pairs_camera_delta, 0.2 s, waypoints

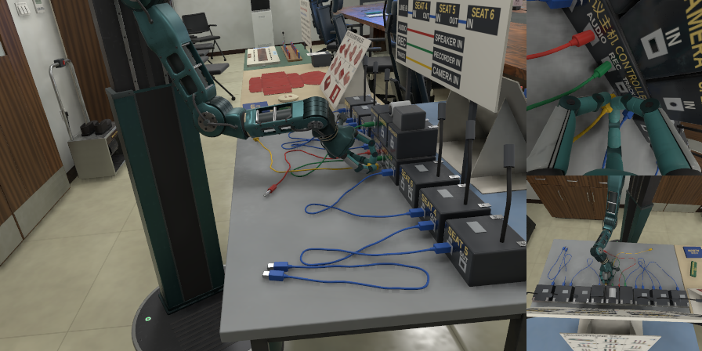R 297 -36 1105, 84 49 25, 30 -2 -95, 5, tips 0 -15 151, 2 1 145, -14 8 151. Base. Camera 508, -10 -90 -43

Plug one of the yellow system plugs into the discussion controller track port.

position x=+3 y=+0 z=+1 rotation rx=+0.4 ry=+1.9 rz=-3.0 grip=-5 thumb thumb_x=-1 thumb_y=+20 thumb_z=-12 index index_x=-3 index_y=-3 index_z=-2 middle middle_x=+21 middle_y=-21 middle_z=-18 | base forward=+0 left=+0 turn_left=+0.0
